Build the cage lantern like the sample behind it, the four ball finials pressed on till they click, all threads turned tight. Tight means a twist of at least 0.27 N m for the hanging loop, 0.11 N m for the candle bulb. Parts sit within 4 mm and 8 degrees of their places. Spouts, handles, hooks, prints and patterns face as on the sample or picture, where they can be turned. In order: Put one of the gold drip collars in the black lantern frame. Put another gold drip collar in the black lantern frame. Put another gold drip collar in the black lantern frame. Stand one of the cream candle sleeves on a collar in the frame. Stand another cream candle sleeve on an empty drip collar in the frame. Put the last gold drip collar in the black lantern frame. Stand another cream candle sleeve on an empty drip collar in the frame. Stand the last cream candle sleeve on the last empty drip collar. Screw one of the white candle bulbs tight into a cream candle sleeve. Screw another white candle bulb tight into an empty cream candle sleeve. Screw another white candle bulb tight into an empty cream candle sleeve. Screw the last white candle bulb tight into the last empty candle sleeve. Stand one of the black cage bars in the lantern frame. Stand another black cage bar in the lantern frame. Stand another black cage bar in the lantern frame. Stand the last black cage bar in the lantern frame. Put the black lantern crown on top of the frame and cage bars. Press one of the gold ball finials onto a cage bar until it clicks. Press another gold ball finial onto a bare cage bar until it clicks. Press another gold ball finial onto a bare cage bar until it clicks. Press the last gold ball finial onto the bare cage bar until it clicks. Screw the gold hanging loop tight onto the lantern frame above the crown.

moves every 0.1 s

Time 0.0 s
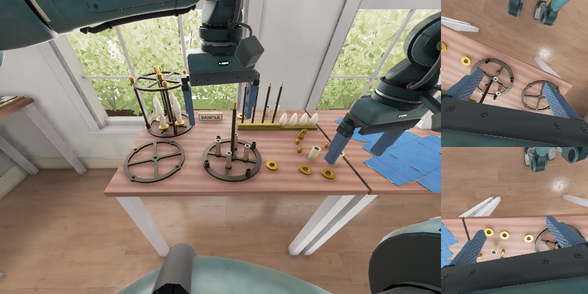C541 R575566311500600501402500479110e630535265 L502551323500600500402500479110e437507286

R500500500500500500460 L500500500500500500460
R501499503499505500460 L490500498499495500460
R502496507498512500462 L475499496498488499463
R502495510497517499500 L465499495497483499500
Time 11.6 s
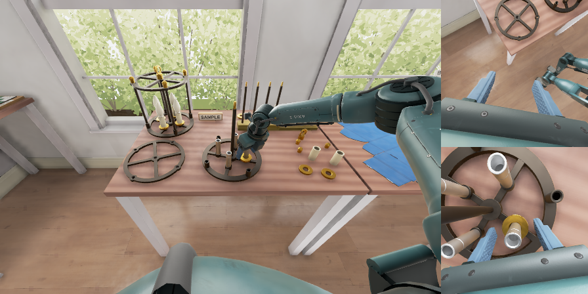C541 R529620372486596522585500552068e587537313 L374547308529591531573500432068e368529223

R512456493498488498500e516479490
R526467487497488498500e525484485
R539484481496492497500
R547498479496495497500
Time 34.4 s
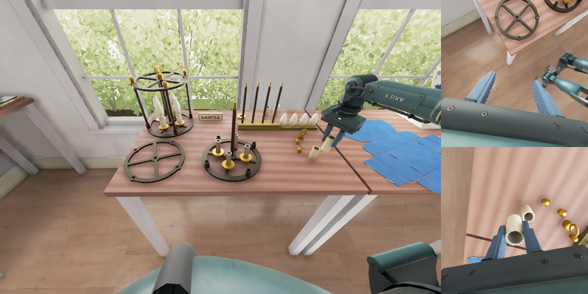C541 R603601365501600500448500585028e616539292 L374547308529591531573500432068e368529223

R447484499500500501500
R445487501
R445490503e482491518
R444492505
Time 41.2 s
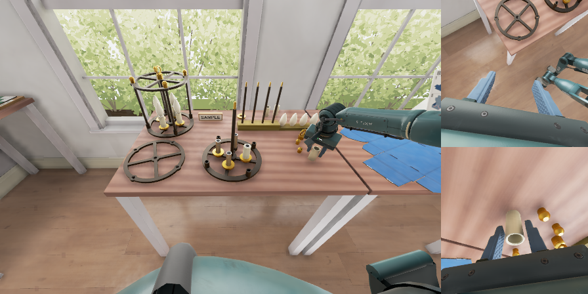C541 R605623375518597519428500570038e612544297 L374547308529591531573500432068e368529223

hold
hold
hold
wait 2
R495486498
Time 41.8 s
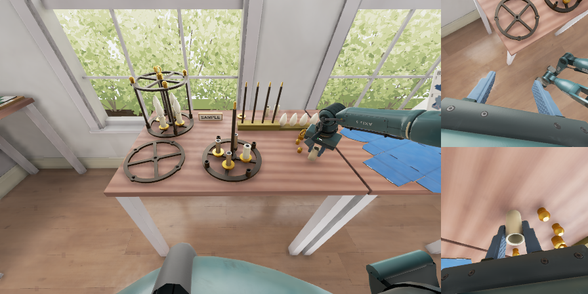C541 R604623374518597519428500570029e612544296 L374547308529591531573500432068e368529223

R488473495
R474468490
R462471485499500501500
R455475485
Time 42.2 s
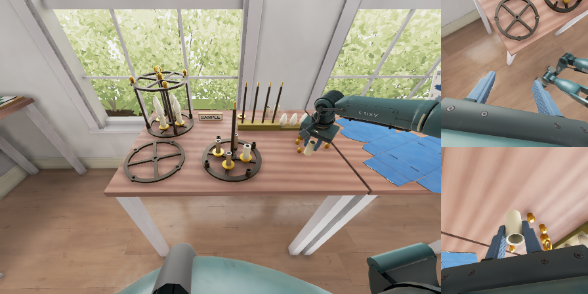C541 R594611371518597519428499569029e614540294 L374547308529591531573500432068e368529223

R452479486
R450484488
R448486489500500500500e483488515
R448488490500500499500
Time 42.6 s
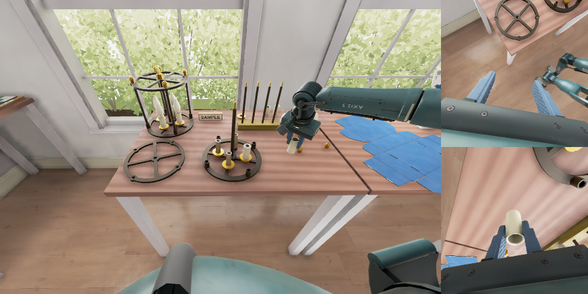C541 R570602365518596519428499569029e609536298 L374547308529591531573500432068e368529223

R448488490
R447489491
R447490492
R447491492501500500500
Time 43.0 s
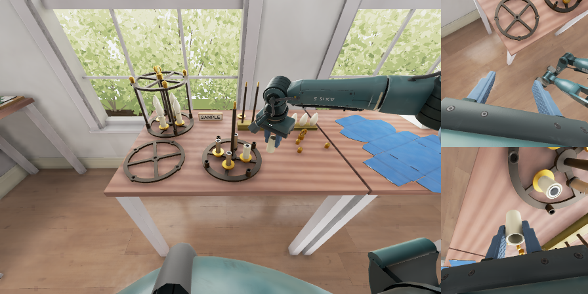C541 R548598361519596519428500569029e598532307 L374547308529591531573500432068e368529223

R447491493
R447490495e461490517
R447491497500500499500e457492516
R446491499e454494514
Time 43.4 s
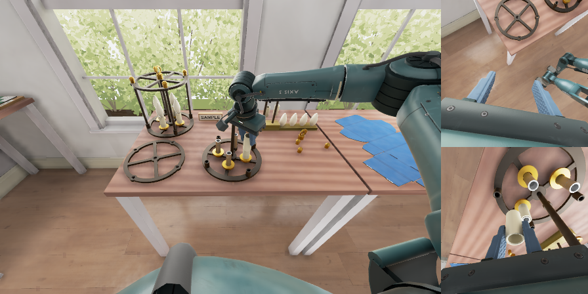C541 R525594359520596520428500569029e581529314 L374547308529591531573500432068e368529223

R447492503501500500500
R450492513
R455495523
R468499536
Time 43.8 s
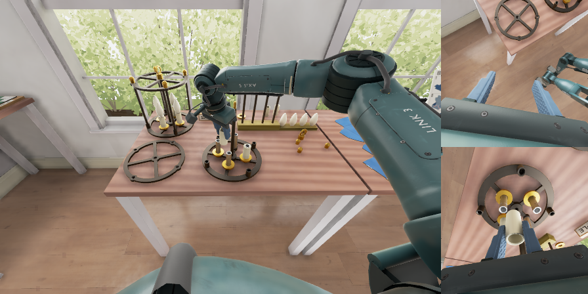C541 R504591366520596520428500570029e560529318 L374547308529591531573500432068e368529223

R482504544500500501500
R493511538
R497517524501499501500
R500514512
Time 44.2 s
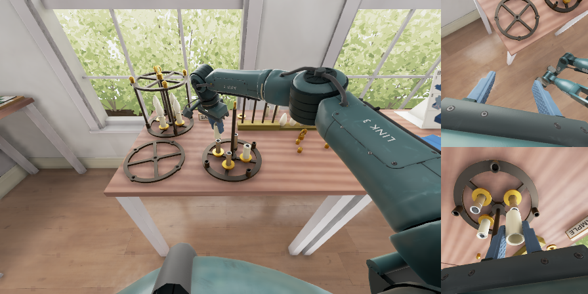C541 R501596379518596519428500570029e546536318 L374547308529591531573500432068e369529223

hold
hold
hold
R501505501499500500500
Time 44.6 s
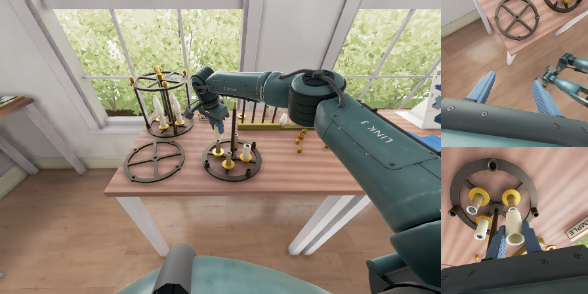C541 R501597380518596519428500570029e545537319 L374547308529591531573500432068e368529223

R501511501
R500513500499500500500
R500512500
R500516500
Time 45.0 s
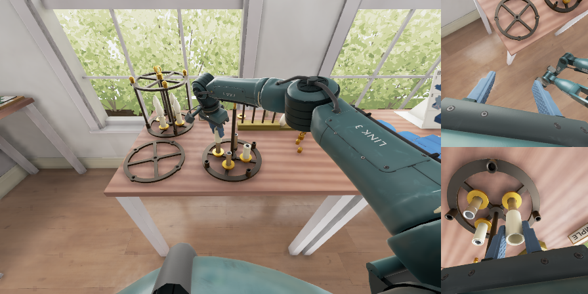C541 R501603380518597518428500570029e544539319 L374547308529591531573500432068e368529223

R500522499
R500526499
R500526500
R500522500
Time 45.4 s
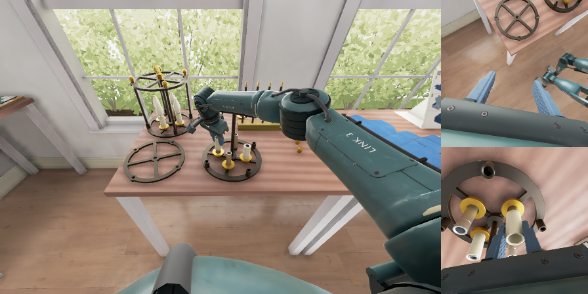C541 R501612380518597518428501570029e543545318 L374547308529591531573500432068e368529223

R500516499
R500509499
hold
hold
hold
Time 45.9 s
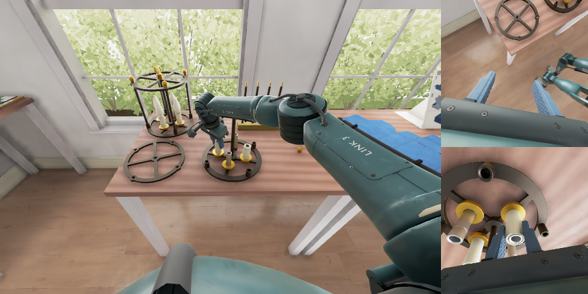C541 R501617380518597518428500570029e543547318 L374547308529591531573500432068e368529223

R500500500500500500513
hold
hold
hold
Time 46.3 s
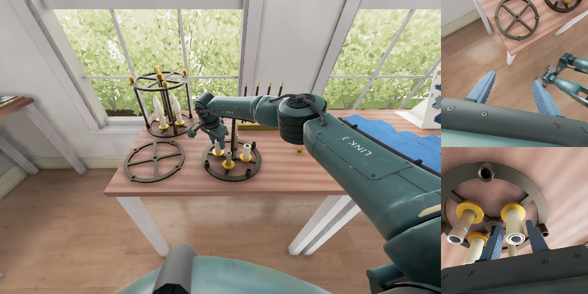C541 R501617380518597518428500570042e543547318 L374547308529591531573500432068e368529223

R500491500
R500476500499501500500
R501460499499505501500
R502450496498510502500
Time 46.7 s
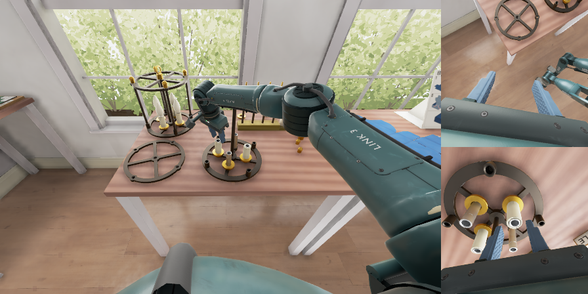C541 R501605379518597516432500573042e544543319 L374547308529591531573500432068e368529223

R504447492497513504500
R506447487496515505500
R510451479496515505500
R515458470496514506500
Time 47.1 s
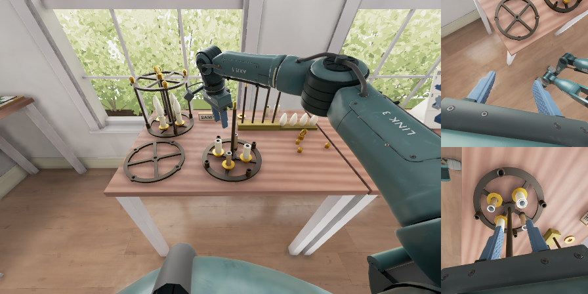C541 R504585374514599509446500584042e551531318 L374547308529591531573500432068e369529223

R523468464495514508500
R531477464494514509500
R540483471494515510500e560492488
R547488480495515510500
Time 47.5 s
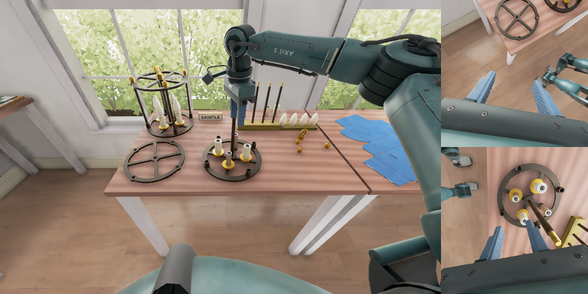C541 R519572359501600500467500595042e574525315 L374547308529591531573499432068e368529223

R551492490496515510500
R553494497497515510500
R552493499497515510500
R551490499498515509500
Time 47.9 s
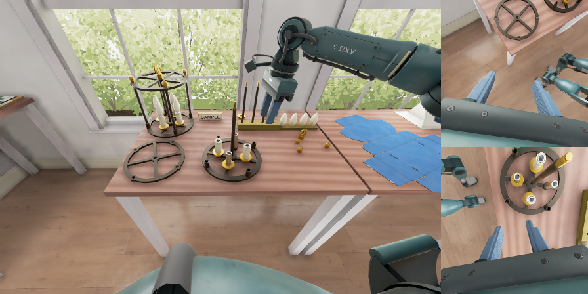C541 R541569357486599498489500599042e597527306 L374547308529591531573500432068e368529223

R551485499499515509500
R550480498500516509500
R548476496500516509500
R546473495501516509500
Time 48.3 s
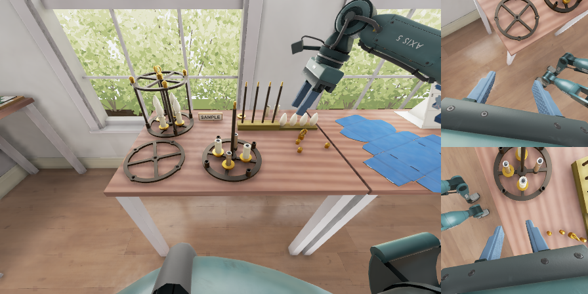C541 R562560355472596503513500599042e612530294 L374547308529591531573500432068e368529223

R545471495501516509500e524501471
R545471495502516508500e520501474
R542475495502515507500e516502478
R534481496502512506500
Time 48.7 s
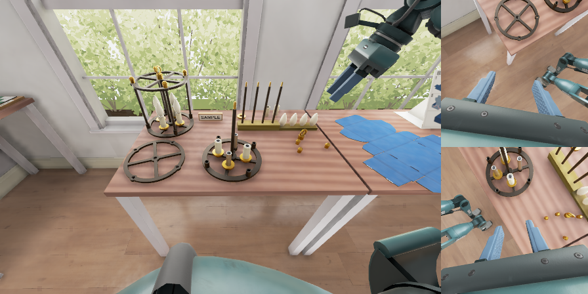C541 R581549353463592514535500594042e621531283 L374547308529591531573500432068e368529223

R522488498501508504500
R509495499
R502499500500501500500
hold
hold
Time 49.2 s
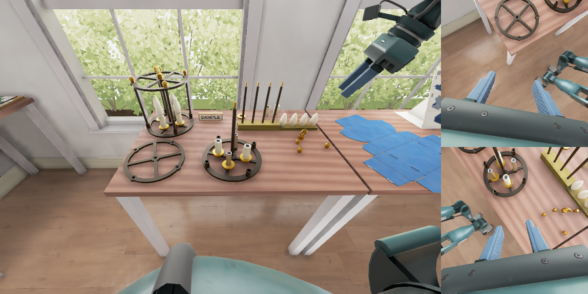C541 R585547352461591516539500592042e623532280 L374547308529591531573500432068e368529223

B502499499
B506495496
B513490491
B520485487
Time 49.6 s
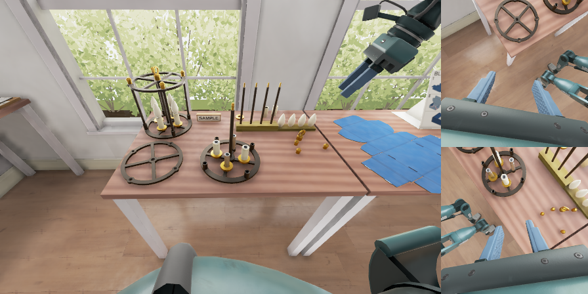C541 R585546352461591516539500592042e624532281 L374547308529591531573500432068e369529225

B527480482
B533475478
B538471475
B542468472
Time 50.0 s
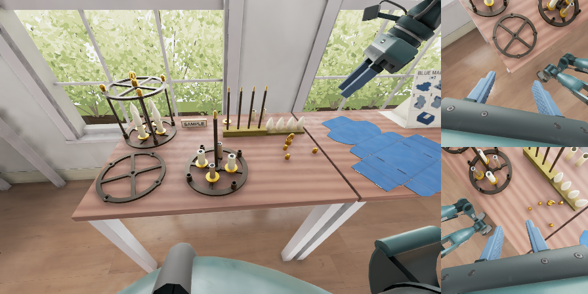C541 R585547352461591516539500592042e623532280 L374547308529591531573500432068e369529223

B545465470
B547463469
B549462467
B550461466
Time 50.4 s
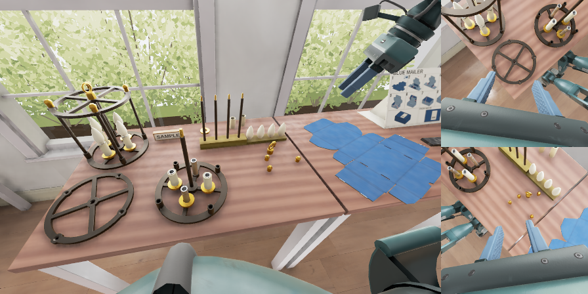C541 R585547352461591516539500592042e623532280 L374547308529591531573500432068e369529223

B549462467
B549462468
B546464469
B542468472
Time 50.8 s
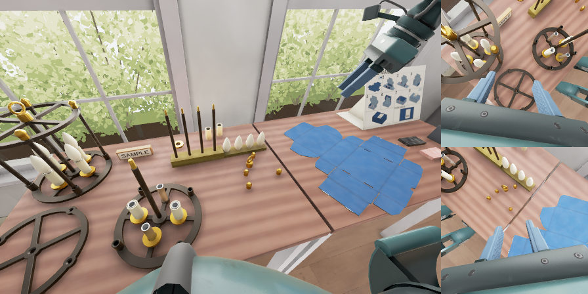C541 R585547352461591516539500592042e623532280 L374547307529591530573499432068e368529223

B538471475
B533475478
B527479482
B522484485
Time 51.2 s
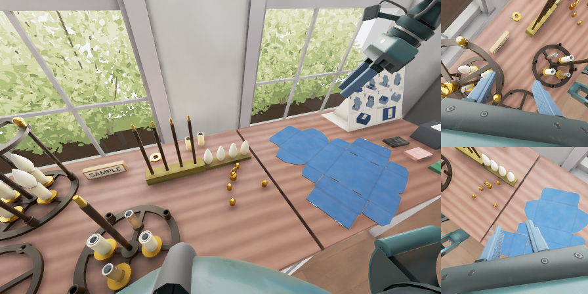C541 R585547352461591516539501592042e623532280 L374547307529591530573499432068e368529223

B515489490
B508494494
hold
hold
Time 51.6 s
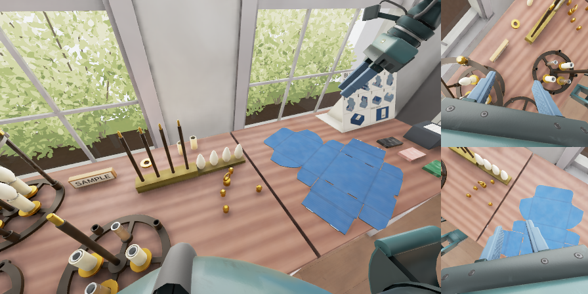C541 R585547352461591516539500592042e623532280 L374547308529591530573500432068e368529223

hold
hold
hold
hold
hold
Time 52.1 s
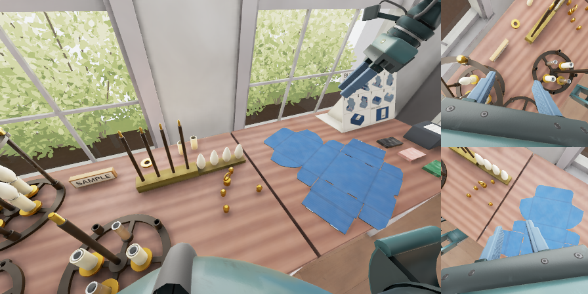C541 R585547352461591516539500592042e623532280 L374547308529591531573500432068e368529223

L507510510
L515520520499499501500
L521528529498499502500
L524532533498499502500
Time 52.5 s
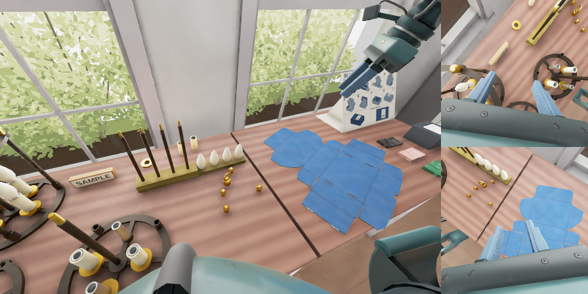C541 R585547352461591516539500592042e623532280 L380554315528591529574500432068e369528228

L526535534
L525535533499500501500
L525536533498500502500
L525535532498499502500e510498532
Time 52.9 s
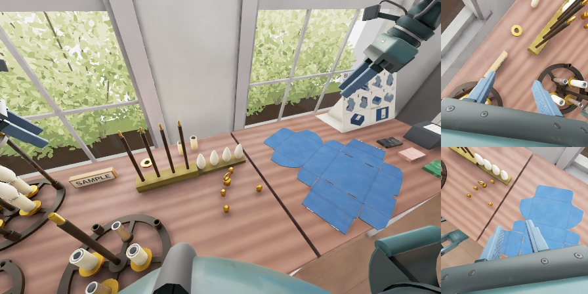C541 R585547352461591516539500592042e623532280 L391570329526593527574499432068e372528240

L526536532499499502500e512499533
L526536531499500502500
L526537531498500502500
L526537530498499502500
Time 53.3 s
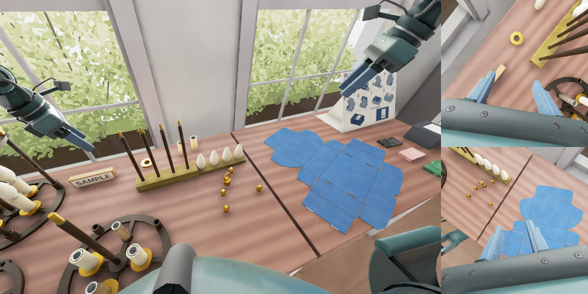C541 R585547352461591516539500592042e623532280 L402585342523594524574499433068e378529255

L526537530499498502500
L525536530499498502500
L525536531499498502500
L526537531499498501500
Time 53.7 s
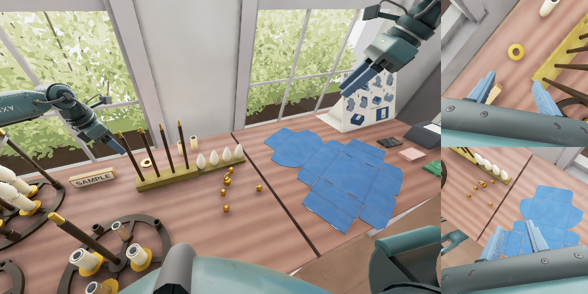C541 R585547352461591516539500592042e623532280 L413601356519596522576500435068e388535271

L524538529499497501500
L522539526498497502500
L516536518
L508529510499499501500
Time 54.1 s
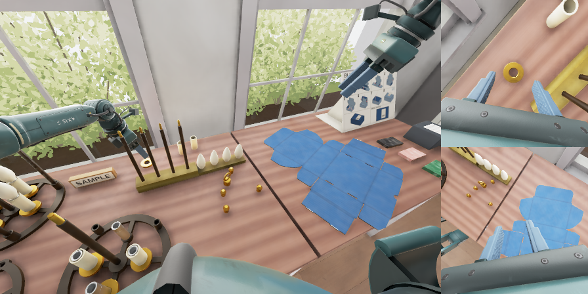C541 R585547352461591516539500592042e623532280 L422616365517596520578500437068e402545283

L502516504
L500505501
hold
hold
